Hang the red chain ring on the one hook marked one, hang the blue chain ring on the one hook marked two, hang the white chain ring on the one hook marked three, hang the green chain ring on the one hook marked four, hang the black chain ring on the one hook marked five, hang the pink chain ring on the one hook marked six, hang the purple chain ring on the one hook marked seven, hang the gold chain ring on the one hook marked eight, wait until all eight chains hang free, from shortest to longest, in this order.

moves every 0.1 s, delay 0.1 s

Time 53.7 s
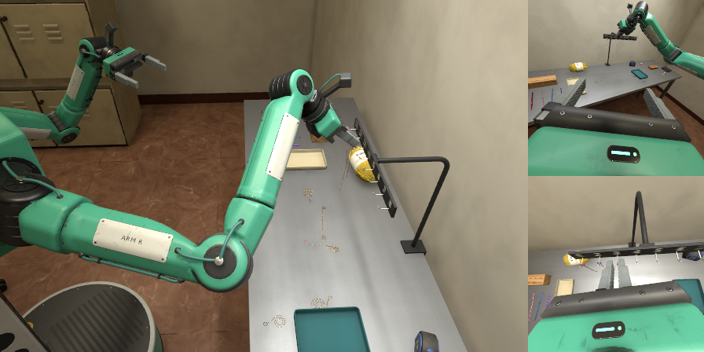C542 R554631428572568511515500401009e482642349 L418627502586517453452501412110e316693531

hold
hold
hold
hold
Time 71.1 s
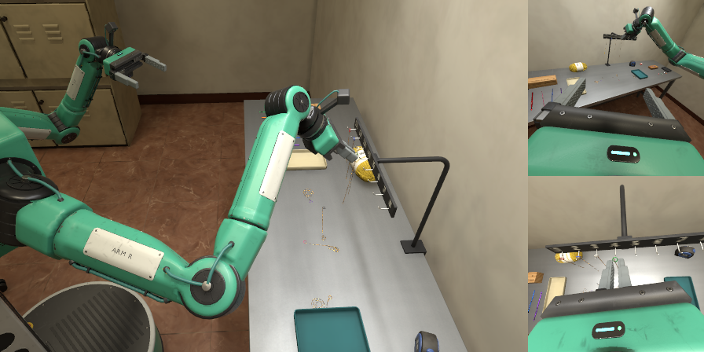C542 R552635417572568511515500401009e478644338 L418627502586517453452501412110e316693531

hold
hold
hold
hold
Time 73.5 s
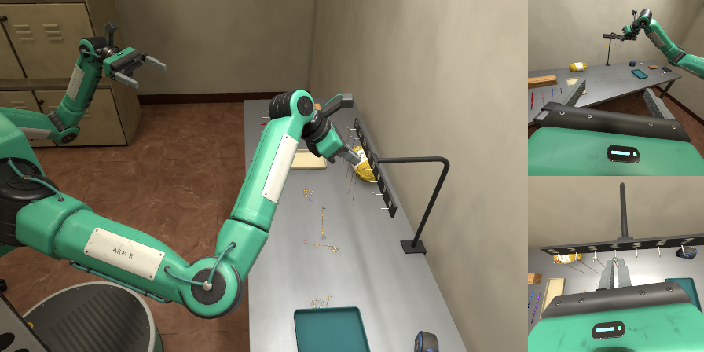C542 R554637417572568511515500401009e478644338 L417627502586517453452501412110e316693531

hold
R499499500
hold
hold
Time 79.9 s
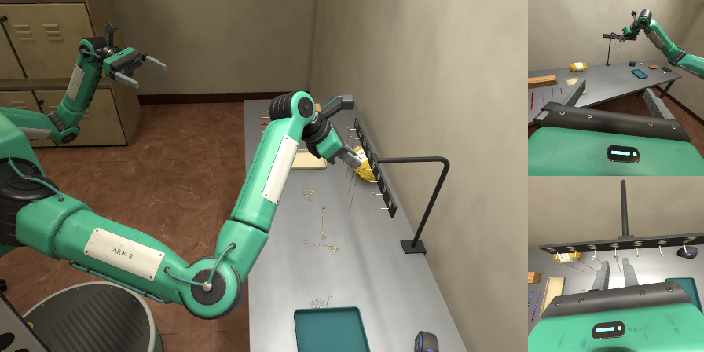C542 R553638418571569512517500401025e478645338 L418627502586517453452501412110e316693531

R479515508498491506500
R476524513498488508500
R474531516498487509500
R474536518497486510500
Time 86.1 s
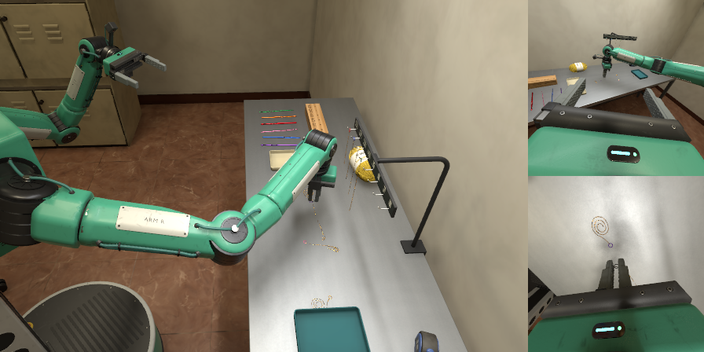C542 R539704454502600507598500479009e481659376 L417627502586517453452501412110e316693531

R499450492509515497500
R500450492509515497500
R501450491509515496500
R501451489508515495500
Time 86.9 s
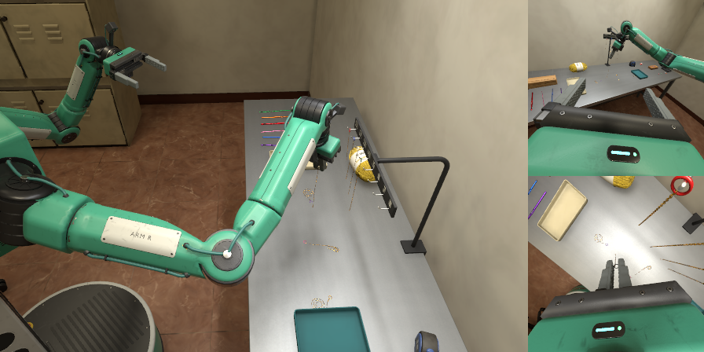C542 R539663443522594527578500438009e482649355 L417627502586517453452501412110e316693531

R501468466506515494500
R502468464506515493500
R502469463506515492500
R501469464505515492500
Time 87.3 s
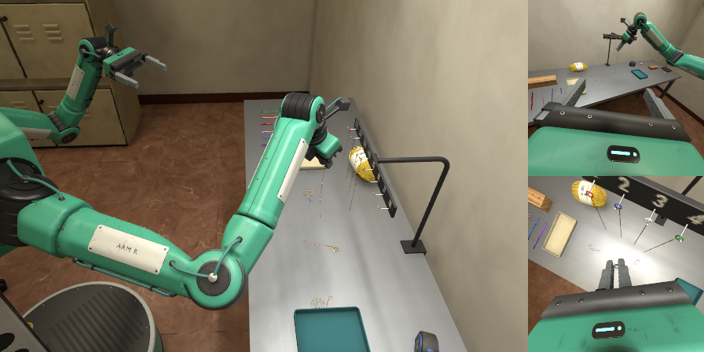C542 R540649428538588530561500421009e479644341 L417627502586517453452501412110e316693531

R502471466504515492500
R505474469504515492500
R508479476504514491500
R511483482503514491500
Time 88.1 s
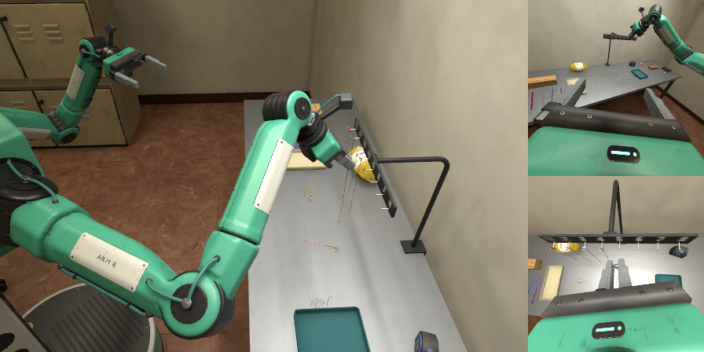C542 R549632408569571515522500402009e474639328 L417627502586517453452501412110e315693531

R509498500501504497500
R505498500500502498500
hold
hold
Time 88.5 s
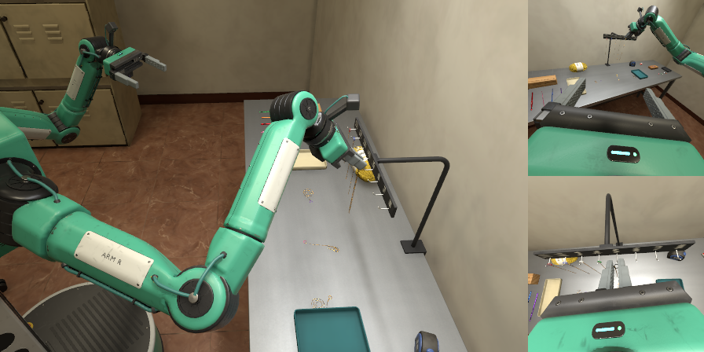C542 R554632408572568511515500401009e475640331 L418627502586517453452501412110e316693531

hold
hold
hold
hold
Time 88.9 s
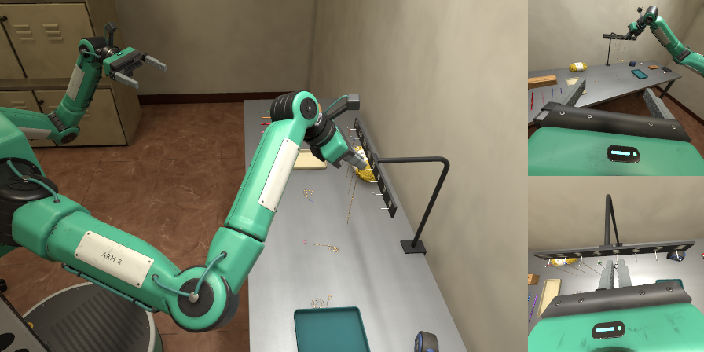C542 R554632408573568511515500401009e475640331 L417627502586517453452501412110e315693531

hold
hold
hold
hold
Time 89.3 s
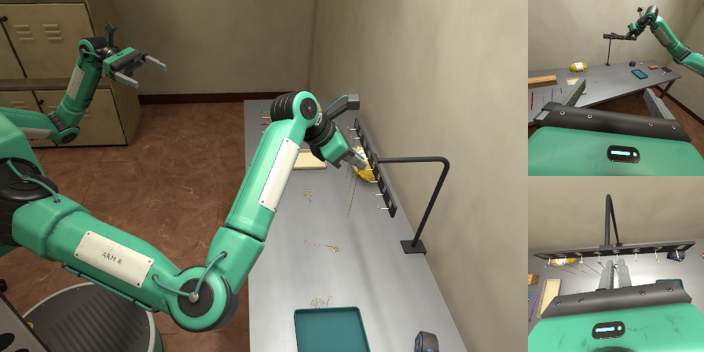C542 R554632408573568511515500401009e475640331 L417627502586517453452501412110e315693531

hold
hold
hold
hold
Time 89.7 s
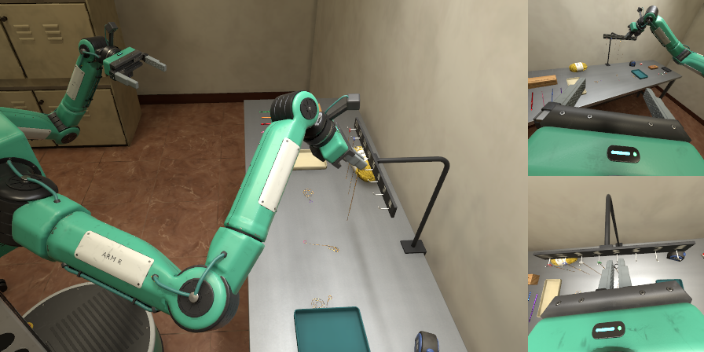C542 R554632408573568511515500401009e475640331 L417627502586517453452501412110e315693531

hold
hold
hold
hold
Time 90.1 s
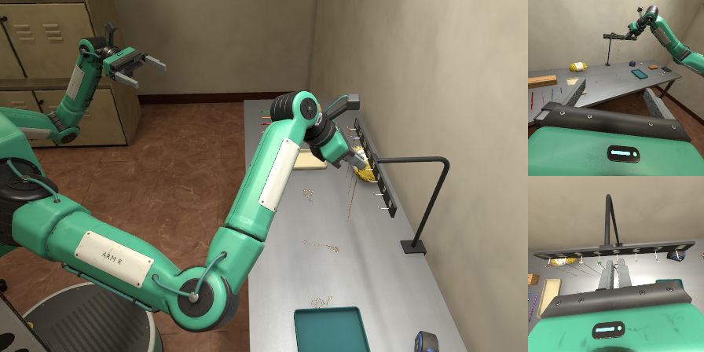C542 R554632408573568511515500401009e475640331 L417627502586517453452501412110e315693531

hold
hold
hold
hold
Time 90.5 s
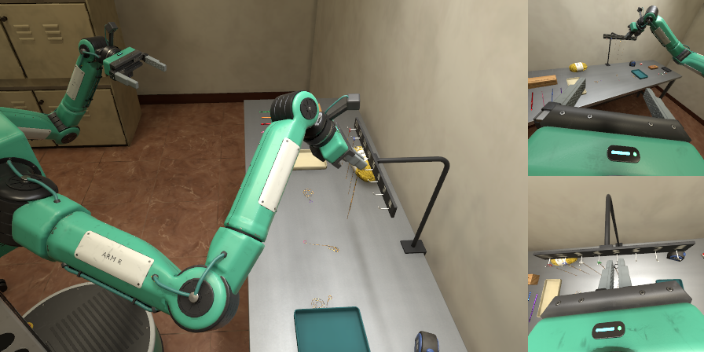C542 R554632408573568511515500401009e475640331 L417627502586517453452501412110e315693531

hold
hold
hold
hold
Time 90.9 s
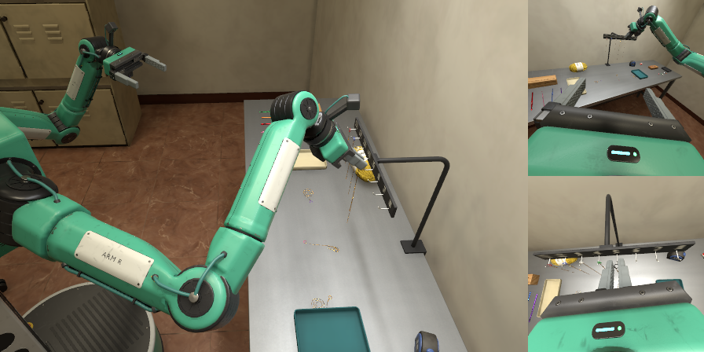C542 R554632408573568511515500401009e475640331 L417627502586517453452501412110e315693531

hold
hold
hold
hold
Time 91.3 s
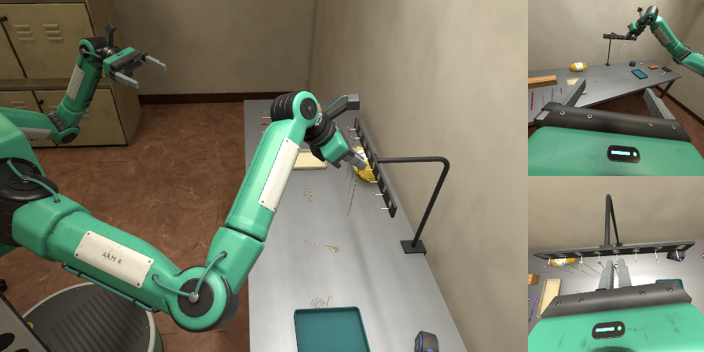C542 R554632408573568511515500401009e475640331 L417627502586517453452501412110e315693531

hold
hold
hold
hold
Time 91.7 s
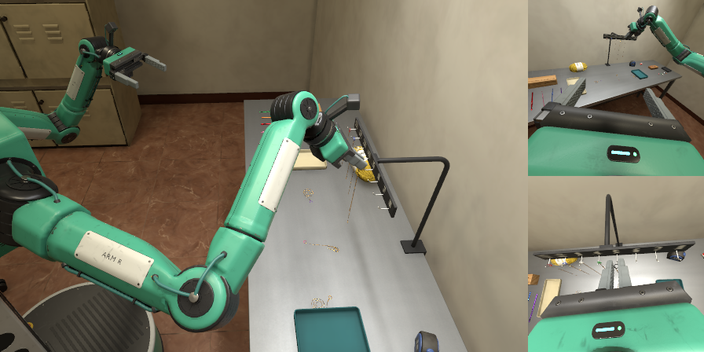C542 R554632408573568511515500401009e475640331 L417627502586517453452501412110e315693531

hold
hold
hold
hold
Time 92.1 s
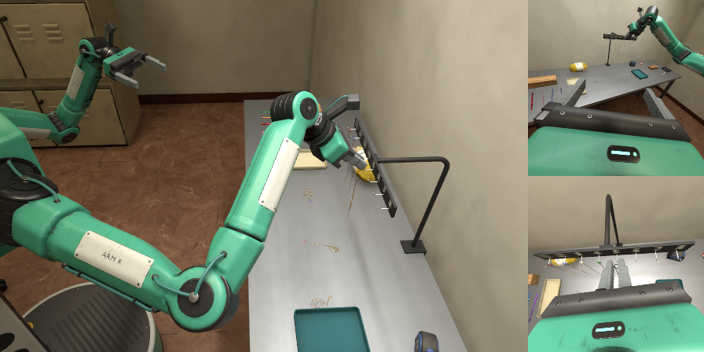C542 R554632408573568511515500401009e475640331 L417627502586517453452501412110e315693531

hold
hold
hold
hold
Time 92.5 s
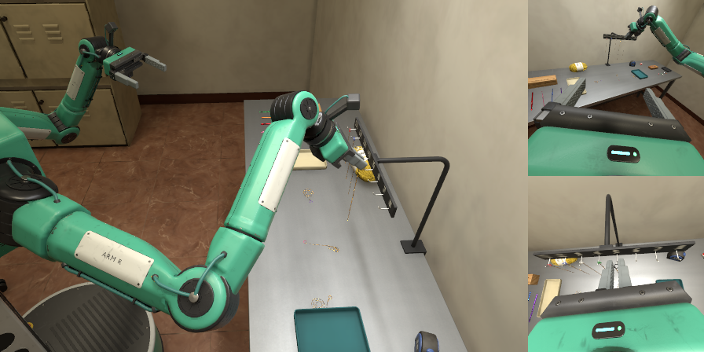C542 R554632408573568511515500401009e475640331 L417627502586517453452501412110e315693531

hold
hold
hold
hold
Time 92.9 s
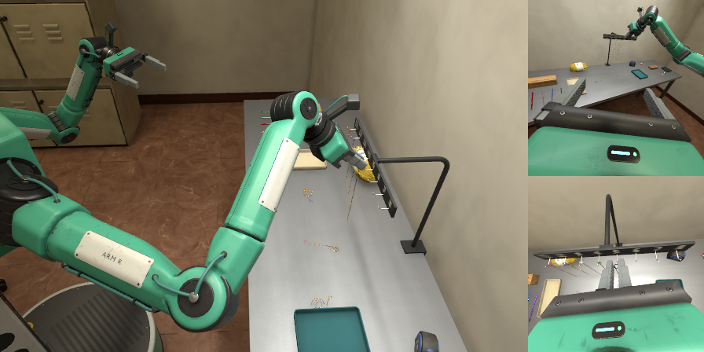C542 R554632408573568511515500401009e475640331 L417627502586517453452501412110e315693531

hold
hold
hold
hold
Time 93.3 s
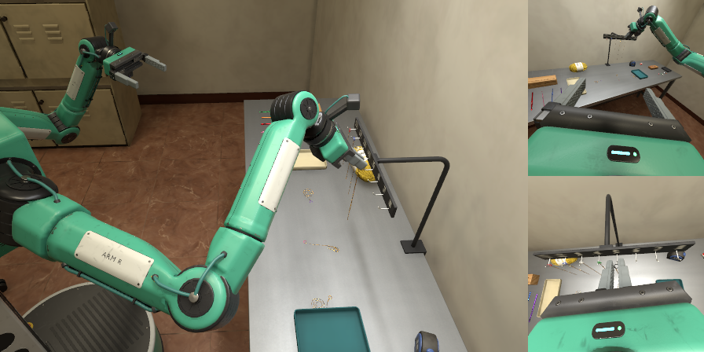C542 R554632408573568511515500401009e475640331 L417627502586517453452501412110e315693531

hold
hold
hold
hold
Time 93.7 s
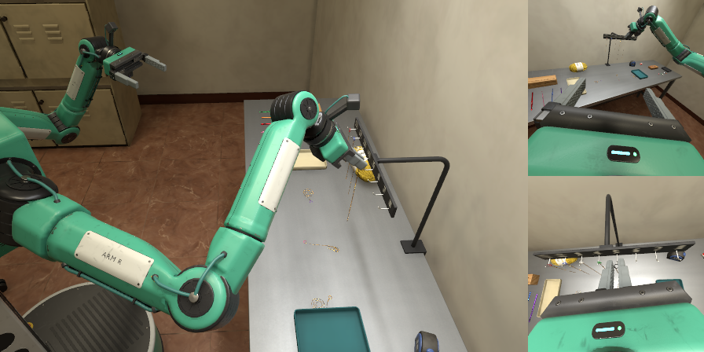C542 R554632408573568511515500401009e475640331 L417627502586517453452501412110e315693531

hold
hold
hold
hold
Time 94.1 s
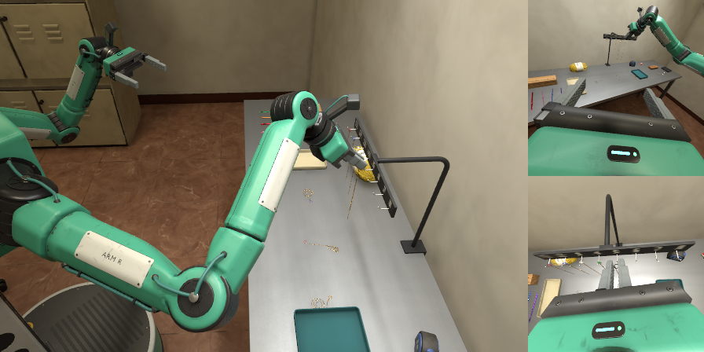C542 R554632408573568511515500401009e475640331 L417627502586517453452501412110e315693531

hold
hold
hold
hold
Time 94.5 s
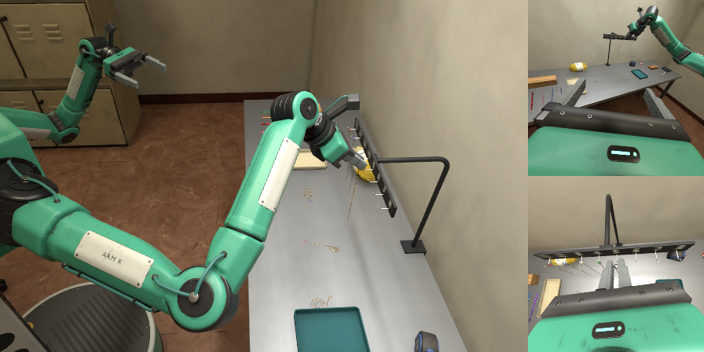C542 R554632408573568511515500401009e475640331 L417627502586517453452501412110e315693531

hold
hold
hold
R500500500
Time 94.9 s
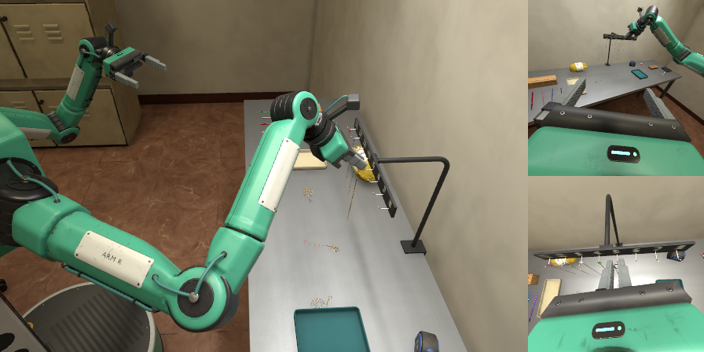C542 R554632408573568511515500401009e475640331 L417627502586517453452501412110e315693531

R501501500
R503502501
R503503501
R503504500
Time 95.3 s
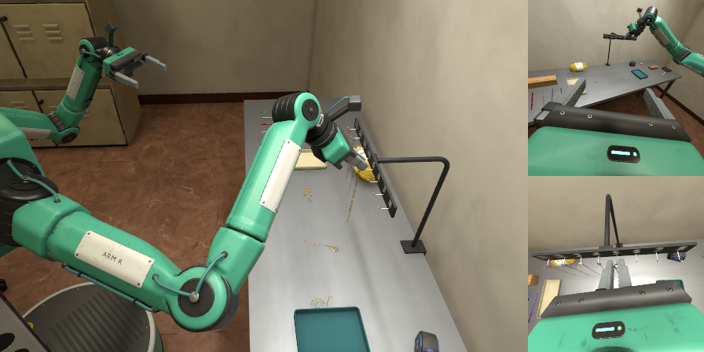C542 R556633408573568511515500401009e475640331 L417627502586517453452501412110e315693531

R502503500
R501502500
R501502500
R501501500
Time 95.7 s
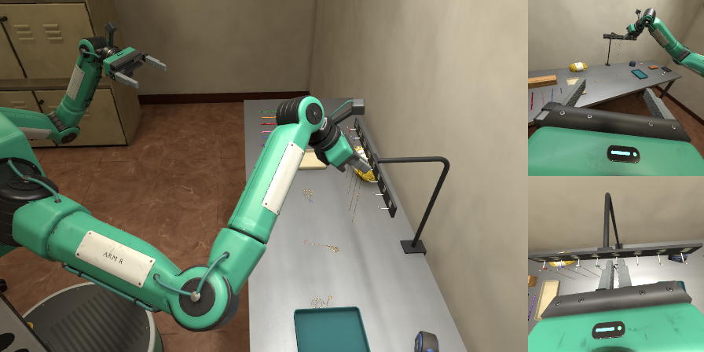C542 R557635408573568511515500401009e475641331 L418627502586517453452501412110e315693531

R501500500
hold
hold
hold
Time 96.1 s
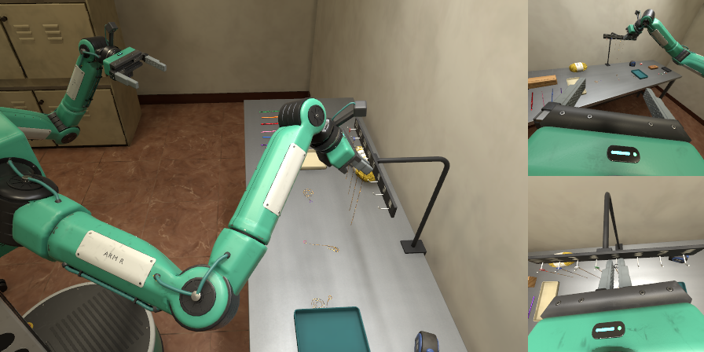C542 R558636408573568511515500401009e476641331 L418627502586517453452501412110e315693531

hold
hold
hold
hold
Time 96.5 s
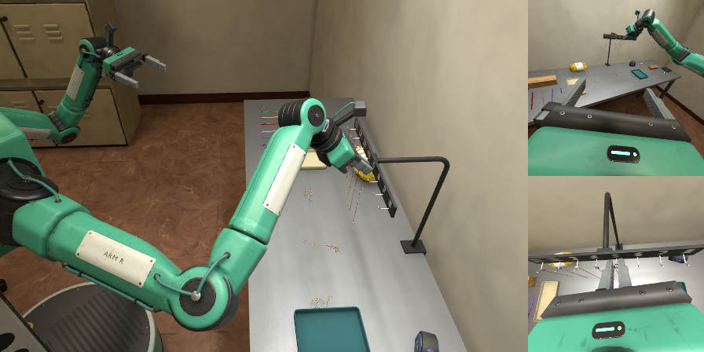C542 R558636408573568511515500401009e476641331 L417627502586517453452501412110e315693531

hold
hold
hold
hold
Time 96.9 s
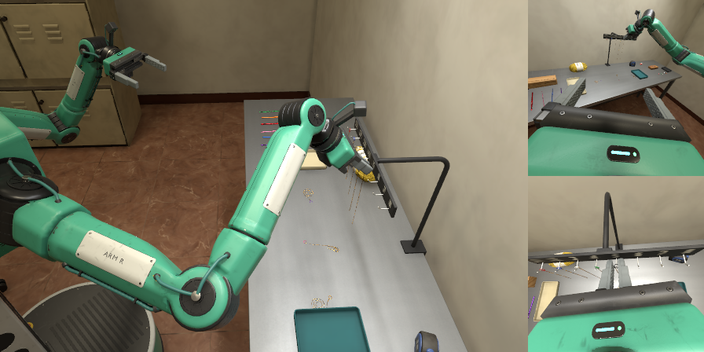C542 R558636408573568511515500401009e476641331 L417627502586517453452501412110e315693531

hold
hold
hold
hold
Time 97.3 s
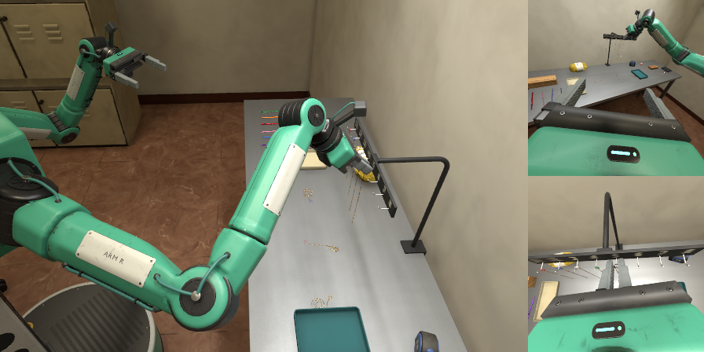C542 R558636408573568511515500401009e476641331 L417627502586517453452501412110e315693531

hold
R498499500500500500516
hold
hold
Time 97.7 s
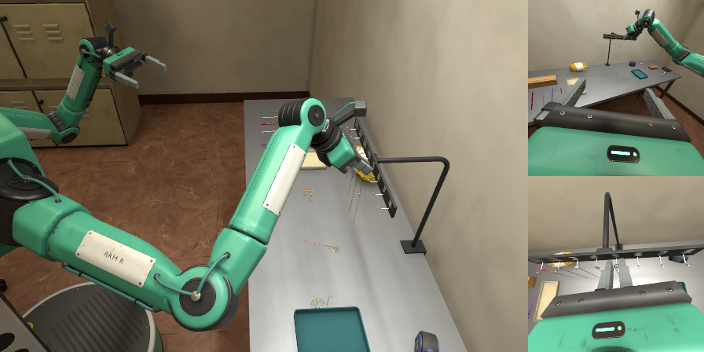C542 R558636408573568511515500401022e476641331 L417627502586517453452501412110e315693531

hold
hold
hold
hold
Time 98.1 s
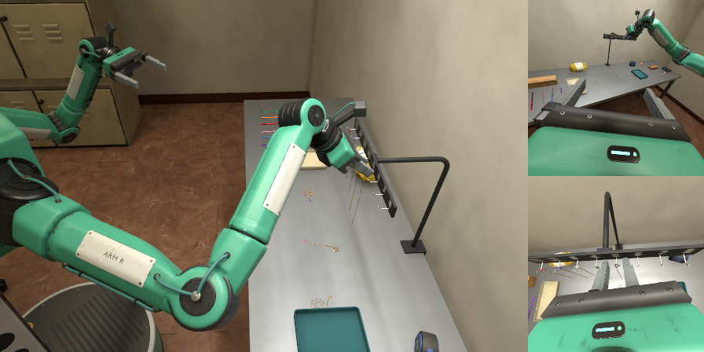C542 R558636408572568511515500401025e475641331 L417627502586517453452501412110e315693531

hold
hold
hold
hold
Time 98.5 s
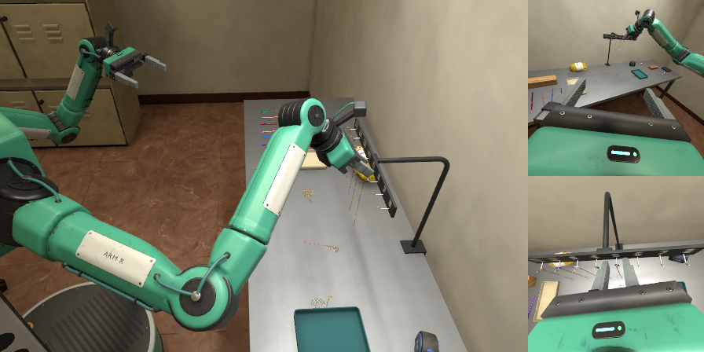C542 R558636408572568511515500401025e475641331 L417627502586517453452501412110e315693531

hold
hold
hold
hold
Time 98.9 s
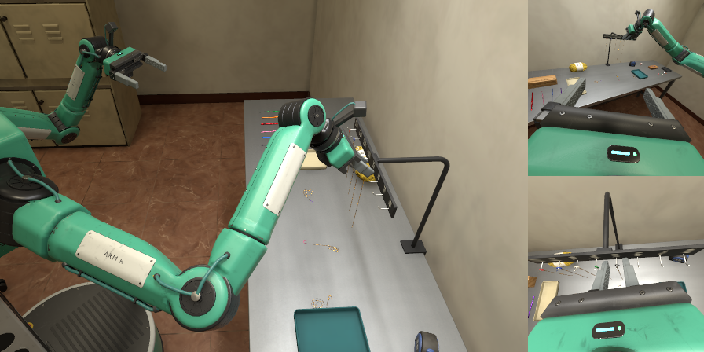C542 R558636408572568511515500401025e475641331 L417627502586517453452501412110e315693531

hold
hold
hold
hold
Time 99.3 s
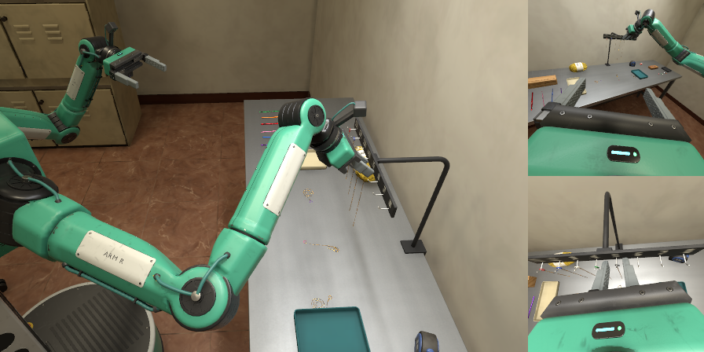C542 R558636408572568511515500401025e475641331 L417627502586517453452501412110e315693531

hold
hold
hold
hold
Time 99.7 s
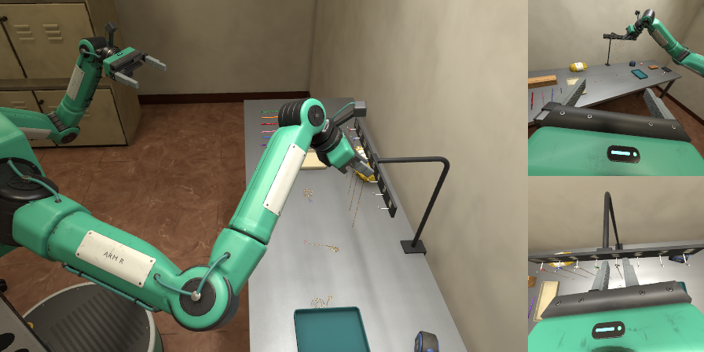C542 R558636408572568511515500401025e475641331 L417627502586517453452501412110e315693531

hold
hold
hold
hold
